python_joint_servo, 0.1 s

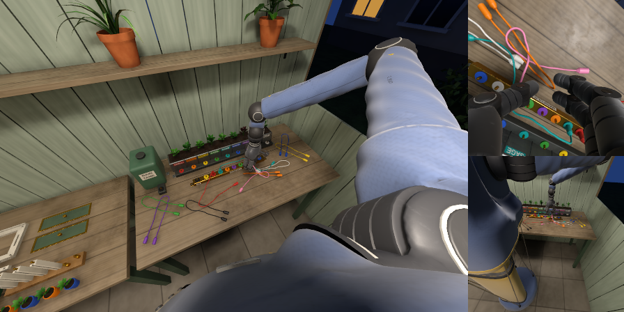R joints 101 54 -129 116 -60 -7 27, 618 -365 993, 0 0 -100, -52 86 0, 20, tips 0 -22 176, 15 21 178, -15 21 178. Torso joints 922. Base. Camera 129 -40 1735, 61 -26 -75, -40 -92 0
arm.servo_j([1.759, 0.942, -2.251, 2.031, -1.054, -0.128, 0.474])
arm.gripper.move(0.020)
arm.move_thumb(0.000, -0.022, 0.176)
arm.move_index(0.015, 0.021, 0.178)
arm.move_middle(-0.015, 0.021, 0.178)
torso.move(0.922)
base.move(0.000, 0.000, 0.000)

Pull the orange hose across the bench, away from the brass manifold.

arm.servo_j([1.772, 0.927, -2.292, 2.025, -1.020, -0.129, 0.082])
arm.gripper.move(0.021)
arm.move_thumb(0.000, -0.023, 0.176)
torso.move(0.924)
